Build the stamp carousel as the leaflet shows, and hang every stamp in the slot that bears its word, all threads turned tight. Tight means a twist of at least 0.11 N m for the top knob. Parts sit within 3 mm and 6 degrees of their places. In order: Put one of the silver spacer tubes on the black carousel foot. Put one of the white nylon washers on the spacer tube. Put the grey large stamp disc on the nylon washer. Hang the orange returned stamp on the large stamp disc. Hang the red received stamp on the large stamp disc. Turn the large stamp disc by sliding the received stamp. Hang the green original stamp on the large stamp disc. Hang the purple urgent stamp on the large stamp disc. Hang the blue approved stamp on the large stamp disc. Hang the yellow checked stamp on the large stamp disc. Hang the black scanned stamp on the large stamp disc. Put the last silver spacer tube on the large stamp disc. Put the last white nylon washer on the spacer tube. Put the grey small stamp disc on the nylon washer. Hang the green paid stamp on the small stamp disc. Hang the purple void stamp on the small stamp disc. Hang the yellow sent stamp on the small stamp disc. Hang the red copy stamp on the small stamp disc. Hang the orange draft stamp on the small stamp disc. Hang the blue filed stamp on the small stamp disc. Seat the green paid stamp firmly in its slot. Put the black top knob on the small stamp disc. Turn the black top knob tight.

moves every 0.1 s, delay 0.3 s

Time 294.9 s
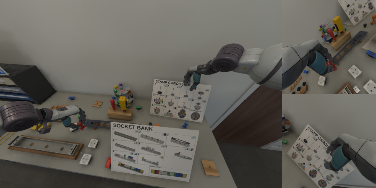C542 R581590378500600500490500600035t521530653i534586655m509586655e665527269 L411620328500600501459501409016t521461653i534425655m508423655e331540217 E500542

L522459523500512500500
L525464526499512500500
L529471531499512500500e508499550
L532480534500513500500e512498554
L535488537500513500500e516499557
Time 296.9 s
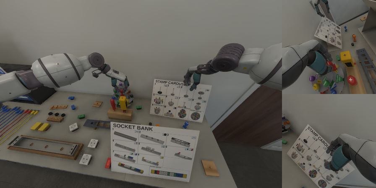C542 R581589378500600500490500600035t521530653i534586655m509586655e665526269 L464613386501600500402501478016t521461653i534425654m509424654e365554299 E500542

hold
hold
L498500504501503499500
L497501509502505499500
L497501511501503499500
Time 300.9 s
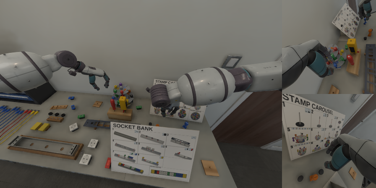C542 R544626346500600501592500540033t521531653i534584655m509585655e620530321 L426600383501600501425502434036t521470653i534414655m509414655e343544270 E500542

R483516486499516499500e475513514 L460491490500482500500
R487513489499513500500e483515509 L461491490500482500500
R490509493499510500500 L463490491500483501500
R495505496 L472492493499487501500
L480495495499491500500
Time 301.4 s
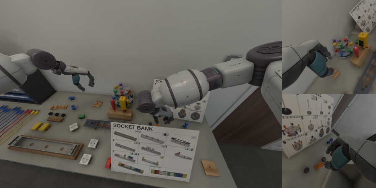C542 R534635338500600500600500508033t521531653i534584655m509585655e605534329 L404595377501600500452501412036t521470653i534414655m509414655e337541253 E500542

L490498497
L497500499500499501500
hold
hold
hold
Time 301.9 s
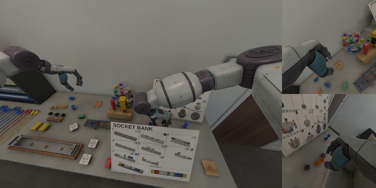C542 R532637336500600499600500502033t521531653i534584655m509585655e604535330 L392592374501600500469500405036t521470653i534414655m509414655e335540247 E500542

R499506505501500500500
R498512509
R498517509
R498519506
R499518503
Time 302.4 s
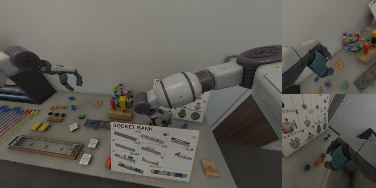C542 R532639338500600500600500502033t521531653i534584655m509585655e603537330 L393592374500600500469500405036t521470653i534414655m509414655e335540247 E500542

R499515500
R500509499
hold
hold
hold
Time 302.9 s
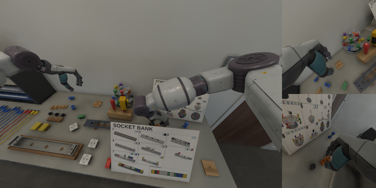C542 R531648340500600500600500502033t521531653i534584655m509585655e600542331 L393592374500600500469500405036t521470653i534414655m509414655e335540247 E500542

Rt500501500i500498500m500498500
Rt500505500i500494500m500495500
Rm500495500
Rt500505500i500494500m500495500
Rt500504500i500494500m500494500
Rt500504500i500494500m500495500
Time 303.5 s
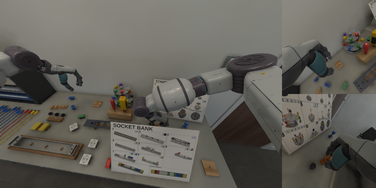C542 R531648340500600500600500502025t521535653i534579655m509581655e601542331 L393592374500600500469500405036t521470653i534414655m509414655e335540247 E500542

Rt500499500i500498500m500494500
Rt500502499i500498499m500499499
Rt500506499i499497499m500498499
Rt501511497i499496498m500498498
R500498500t501508498i499496499
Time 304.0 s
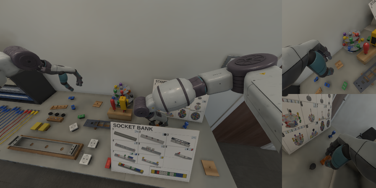C542 R531648340500600500600500502019t521536654i534574655m509575655e601542331 L393592374500600500469500405036t521470653i534414655m509414655e335540247 E500542

R500488500t501508498m500497499
R499478502i499495499m499496499
R491473512500496500500
R482473523500491500500e487478505
R474477532500487500500t501508498e479479507
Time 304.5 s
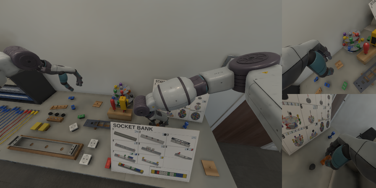C542 R531643340500600500600500502017t521538653i534574655m509576655e602539330 L393592374500600500469500405036t521470653i534414655m509414655e335540247 E500542

R470482537500485500500t501509498i499495498e476484508
R469485540500484500500i499494498m500496498e477486507
R470485540500484501500t501510498e477487506
R469483540501484501500
R469485539501483501500
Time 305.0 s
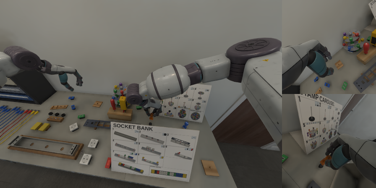C542 R518631357500600499597500526016t521538653i534574655m508575655e591530334 L393592374500600499469499405036t521470653i534414655m509414655e335540247 E500542

R469484540501483501500
R469485540501484501500
R469486540501484501500
R469485540501484501500
R470484539502484501500
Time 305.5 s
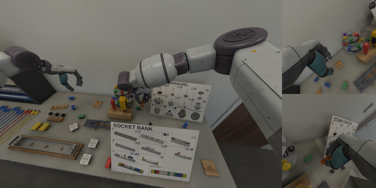C542 R500622379500600499584500554016t521538653i534574655m509575654e578524336 L393592374500600500469500405036t521470653i534414655m509414655e335540247 E500542

R472486536502485501500
R478489528501488501500
R485492519501491501500
R493496510
hold
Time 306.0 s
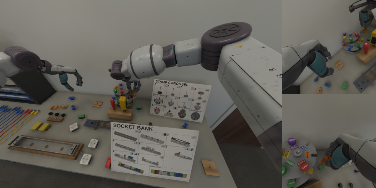C542 R485615398501600499566501575016t521538653i534574655m509575654e567522337 L393592374500600500469500405036t521470653i534414655m509414655e335540247 E500542

R500501500
hold
hold
R492499503501498501500
R485498506
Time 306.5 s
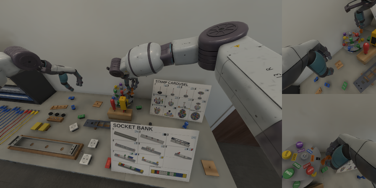C542 R483614401500600500564500577016t521538653i534574655m509575654e566522337 L393592374500600500469500405036t521470653i534414655m509414655e335540247 E500542

R483499506500498500500
R484500505500499500500
R485501501
R485501497
R486501490501500500500e488497500
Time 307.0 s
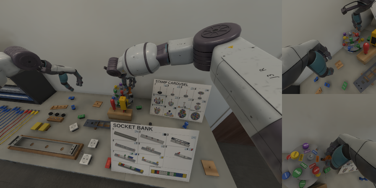C542 R476613403499600500561500579016t521538653i534574655m509575654e561523338 L393592374500600500469500405036t521470653i534414655m509414655e335540247 E500542

R486500484
R484500484
R483501488
R488505494
R496507498
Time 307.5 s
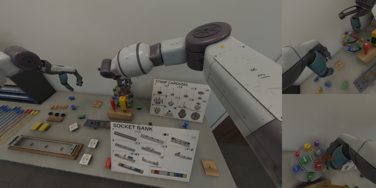C542 R468614397499600501561500579016t521538653i534574655m509575654e554522338 L393592374500600500469500405036t521470653i534414655m509414655e335540247 E500542

R500505500
hold
R500500500
hold
hold
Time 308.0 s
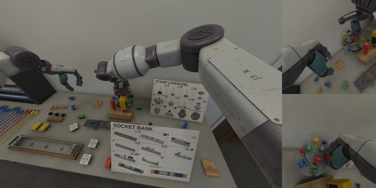C542 R465616395499600501561500579016t521538653i534574655m509575654e551524338 L393592374500600500469500405036t521470653i534414655m509414655e335540247 E500542

hold
Rt500508498i499495499m500497499
Rt500504499i500498499m500499499
Rt500499500i500501500m500501500
hold
Rt500499500i500501500m500501500
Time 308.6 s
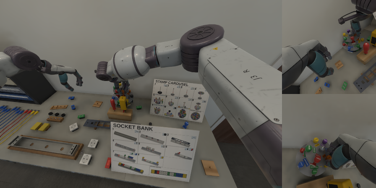C542 R465616395499600501561500579016t521538653i534574655m509575654e551524338 L393592374500600500469500405036t521470653i534414655m509414655e335540247 E500542

Rt500499500i500501500m500501500
Rt500498500i500502500m500502500
Rt500494500i500508500m500507500
Rt500492500i500510500m500509500
Rt500495500m500507500
Rt500499500
hold
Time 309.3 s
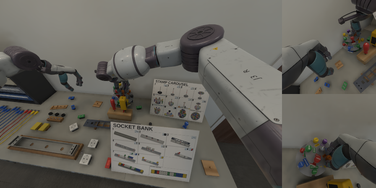C542 R465616395499600501561500579027t521533653i534580655m509581654e551524338 L393592374500600500469500405036t521470653i534414655m509414655e335540247 E500542

hold
R501493501
R502484501
R509480498500499500500
R519484492499498500500
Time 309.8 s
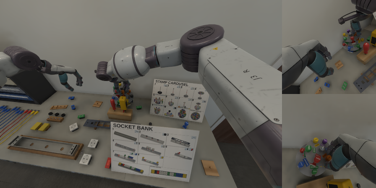C542 R465615395499600501561500579035t521530653i534586655m509586654e552523338 L393592374500600500469500405036t521470653i534414655m509414655e335540247 E500542

R532495486499497500500
R543505482500495500500
R548511480500494500500
R548512480499494500500
R547512480499495500500
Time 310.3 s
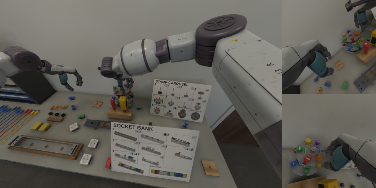C542 R478610390499600501557499582035t521530653i534586655m509586654e567517337 L393592374500600500469500405036t521470653i534414655m509414655e335540247 E500542

R546511479499495500500
R547511479499495499500e546496485
R547512480499495500500e545497483
R547512480499495500500
R547513479499494500500
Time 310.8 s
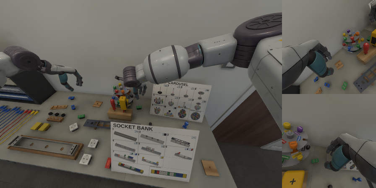C542 R504616380499600501548500588035t521530653i534586655m509586654e594516331 L393592374500600500469500405036t521470653i534414655m509414655e335540247 E500542

R547511480500494500500
R547511479500495500500
R546511479499495500500e545502470
R546512480499495499500e547509467
R547512480499495500500e552520460
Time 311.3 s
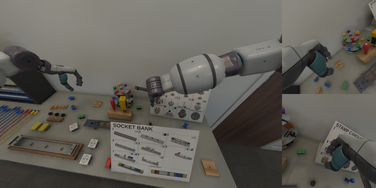C542 R530623369499600501538500592035t521530653i534586655m509586654e621518318 L393592374500600500469500405036t521470653i534414655m509414655e335540247 E500542

R547513479499495500500e554528454
R547510480500494500500e550527449
R547512479500494500500e546527445
R547513479500495500500e543526441
R547512480500495500500e538519439
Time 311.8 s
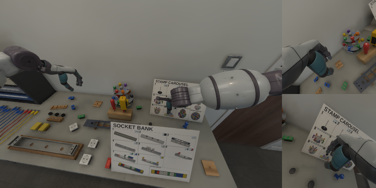C542 R556629358500600500528500596035t521530653i534586655m509586654e648528296 L393592374500600500469500405036t521470653i534414655m509414655e335540247 E500542

R545512480500495500500e533521437
R543510481500495501500
R536509485500496501500
R525506489500497500500
R513504495
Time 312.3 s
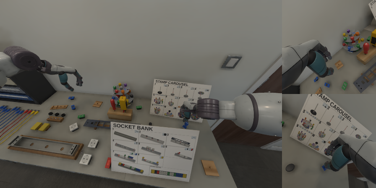C542 R581636347500600500518500598035t521530653i534586655m509586654e668540263 L393592374500600500469500405036t521470653i534414655m509414655e335540247 E500542

R504502499
hold
R500500500
hold
hold
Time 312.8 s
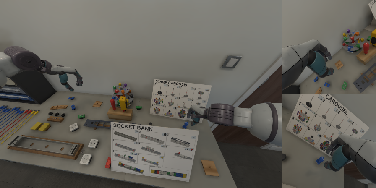C542 R589637344500600500516500599035t521530653i534586655m509586654e672541254 L393592374500600500469500405036t521470653i534414655m509414655e335540247 E500542

R496506502t500501500i500498500m500499500
R491512503
R491518503
R494519502m500499500
R497518501
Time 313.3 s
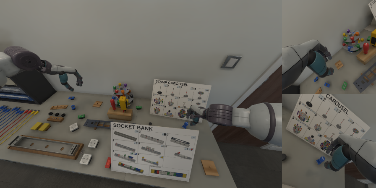C542 R587640345500600499516500599034t521531653i534585655m509585654e671542257 L393592374500600500469500405036t521470653i534414655m509414655e335541247 E500542

R500514500e499508503
R500508499501500501500e500508498
R500503499e501504497
R500500500
hold
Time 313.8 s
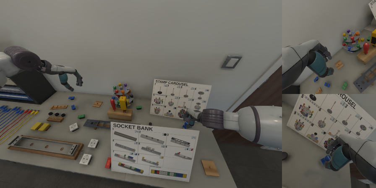C542 R585648345500600500516500599033t521531653i534584655m509584654e669545261 L393592374500600500469500405036t521470653i534414655m509414655e335540247 E500542

Rt500502500i500497500m500499500
Rt500505500i500494500m500495500
Rt500505500i500494500
Rt500505500i500494500m500495500
Rt500505500i500494500m500495500
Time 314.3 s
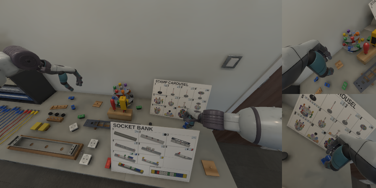C542 R585648345500600500516500599029t521533653i534582655m509583654e669545260 L393592374500600500469500405036t521470653i534414655m509414655e335540247 E500542

Rt500505500i500494500m500495500
Rt500500499i499498500m500495500
Rt501499499i499499499m500495500
Rm500495500
Rt501505500i500495499m501500500
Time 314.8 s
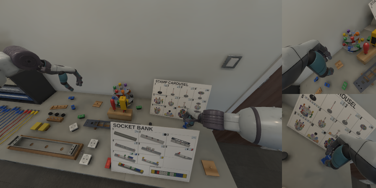C542 R585648345500600500516500599018t521537654i534575656m509575655e669545260 L393592374500600500469500405036t521470653i534414655m509414655e335540247 E500542

Rt500510499i500494499m500501499
Rt500511498m500500499
R500498500t501509498m500498499
R500488500m500497499
R498477502i498494498
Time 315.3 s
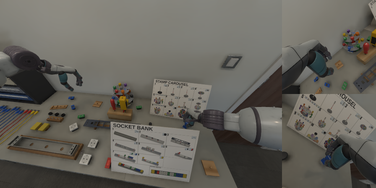C542 R585648345500600500516500599016t520538653i535574655m509574654e669545260 L393592374500600500469500405036t521470653i534414655m509414655e335540247 E500542

R486472509500504500500
R472475516499507499500
R461481524499510499500t502509498
R455487528500512499500i499493498m500497498e468494566
R452490529500512499500t502510497
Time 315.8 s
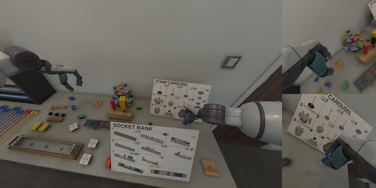C542 R579637349500600500521500598016t520538653i534574655m509574654e667543266 L392591374500600500469500405036t521470653i534414655m509414655e334540248 E500542

R453489529500512499500
R453489527500512500500
R453488527500512500500
R453489527500512499500e449498551
R453490528500512499500e447497547
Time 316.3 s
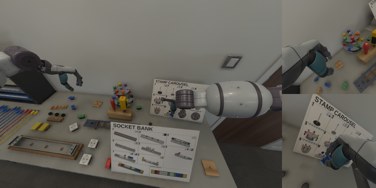C542 R555630363499600500543500590015t520538653i535574655m509574654e646542299 L393592374500600500469499405036t521470653i534414655m509414655e335540247 E500542

R453489529500512499500
R454489528500512499500
R454489527500512500500
R454489527500512500500
R454489527501512499500
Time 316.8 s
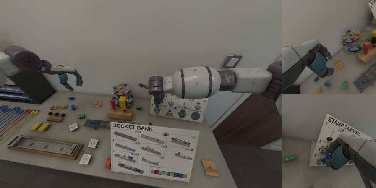C542 R529624378500600499563500578015t520538653i535574655m509574654e618542322 L393592374500600500469500405036t521470653i534414655m509414655e335540247 E500542

R453490527501512499500
R453490528501512500500e440498519
R454489528501512500500e437485516
R456488527501512500500e436485513
R458490524501511500500t503510498
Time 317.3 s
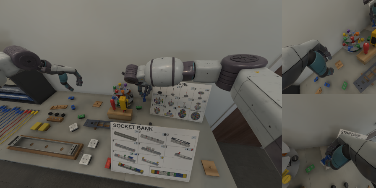C542 R503619393500600499579501561015t520538653i535574655m509574654e586542335 L393592374500600500469500405036t521470653i534414655m509414655e335540247 E500542

R466492519501508500500
R477494514501506500500
R490497508
R498499502
hold
